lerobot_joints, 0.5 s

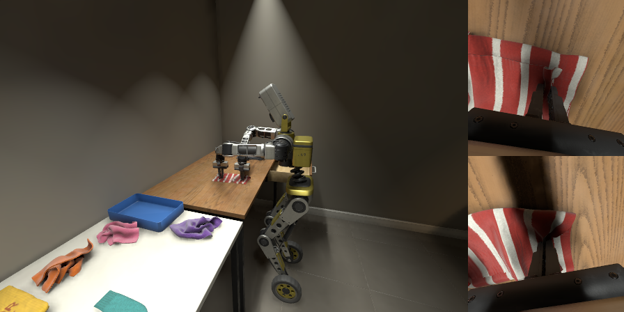R joints 94 14 -111 108 -93 69 2, 342 -4 835, 0 1 -100, -100 -5 0, 2. L joints 89 5 -107 64 -83 74 -29, 513 5 838, 0 -1 -100, 100 5 0, 11. Torso joints 379. Base. Camera -75 1284 1430, 33 -90 -29, -94 -34 -3
{"right_j1.pos": 93.8, "right_j2.pos": 13.8, "right_j3.pos": -111.2, "right_j4.pos": 108.4, "right_j5.pos": -93.1, "right_j6.pos": 69.3, "right_j7.pos": 1.8, "right_grip.pos": 2, "left_j1.pos": 89.1, "left_j2.pos": 5.3, "left_j3.pos": -107.1, "left_j4.pos": 63.8, "left_j5.pos": -82.8, "left_j6.pos": 74.0, "left_j7.pos": -29.2, "left_grip.pos": 10, "t1.pos": 379.2, "forward.pos": 0.0, "left.pos": 0.0, "turn_left.pos": 0.0}

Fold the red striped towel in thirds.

{"right_j1.pos": 93.6, "right_j2.pos": 13.7, "right_j3.pos": -111.3, "right_j4.pos": 108.2, "right_j5.pos": -93.2, "right_j6.pos": 69.2, "right_j7.pos": 1.7, "right_grip.pos": 0, "left_j1.pos": 88.8, "left_j2.pos": 5.2, "left_j3.pos": -107.2, "left_j4.pos": 63.6, "left_j5.pos": -82.9, "left_j6.pos": 73.8, "left_j7.pos": -29.3, "left_grip.pos": 5, "t1.pos": 379.0, "forward.pos": -0.2, "left.pos": 0.0, "turn_left.pos": 0.0}
